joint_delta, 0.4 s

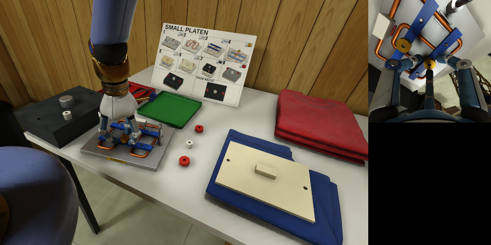R joints 37 48 50 128 -68 38 -137, 414 34 50, 1 0 -100, -93 -37 -1, 34, tips 0 -25 146, 21 13 147, -22 12 146. Torso joints 579. Camera 109 -271 416, 74 30 -60, 42 -90 7

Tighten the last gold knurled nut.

R501501500500501500497491t500505500i496497500m504498500
